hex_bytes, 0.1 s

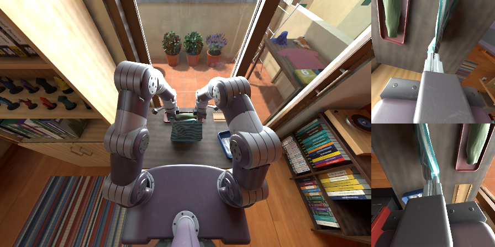R 90 682 461, 0 100 0, -14 0 99, 3. L -83 654 440, 0 100 1, 14 1 -99, 2. Base. Head 0 57. Camera 895, 0 84 54, 100 0 0

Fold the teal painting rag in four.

7EE8177A180180183AF878067BA7AE7FD80183DF77800800800800800
